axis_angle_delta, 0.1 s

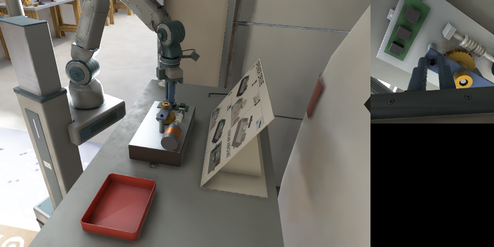R 53 -462 136, 0 0 -100, -57 -82 0, 16. Base. Camera -649 -911 573, 73 40 -55, 50 -86 5

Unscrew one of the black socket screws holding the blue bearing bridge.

position: 0.0 0.0 0.0; rotation: 0.00 0.01 -1.00 6.5; gripper: 0.0
base: 0.0 0.0 0.0
